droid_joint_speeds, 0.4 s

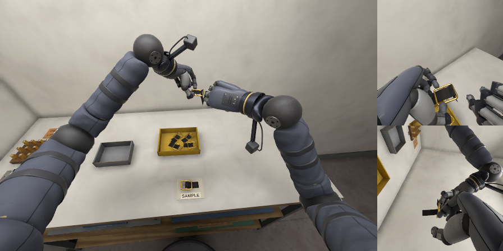R joints 35 27 -22 131 42 -69 -48, 540 -86 323, 87 5 -49, 6 98 21, 11, tips 15 28 125, 15 65 126, 6 43 74, -10 40 66, -21 39 59. L joints 69 17 -45 94 57 -85 54, 587 -22 314, -13 -43 -89, -97 22 4, 21, tips 18 -22 107, 17 -71 108, 7 -44 67, -10 -42 59, -22 -40 54. Torso joints 765. Base. Head 0 46. Camera 131 0 618, 69 0 -72, 0 -100 0

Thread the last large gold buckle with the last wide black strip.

[-0.67, -0.09, -0.34, 0.17, -1.40, 0.86, -0.38, 0.89, 0.000, 0.000, 0.000, 0.000, 0.000, 0.000, 0.000, 0.000, 0.000, 0.000, 0.000, 0.000, 0.000, 0.000, 0.000, 0.00, 0.00, 0.00, 0.00, 0.00, 0.00, 0.00, 0.94, 0.000, 0.000, 0.000, 0.000, 0.000, 0.000, 0.000, 0.000, 0.000, 0.000, 0.000, 0.000, 0.000, 0.000, 0.000, 0.000, 0.000, 0.000, 0.000, 0.00, 0.00]
